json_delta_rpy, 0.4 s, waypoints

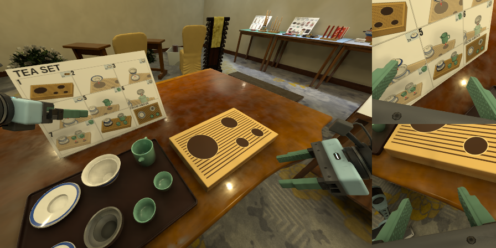R 428 -260 835, 27 65 -71, 91 -41 -3, 70. L 557 349 937, 79 -13 -60, -20 -98 -4, 105. Base. Head 0 41. Camera 244 0 1159, 75 0 -66, 0 -100 0

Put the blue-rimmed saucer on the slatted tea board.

{"right": {"position": {"x": 121.8, "y": 43.6, "z": 92.9}, "rotation": {"roll": 5.8, "pitch": -7.8, "yaw": -18.5}}, "left": {"position": {"x": 0.1, "y": 0.0, "z": 0.0}}, "base": {"forward": -0.1, "left": -0.1, "turn_left": 0.0}}
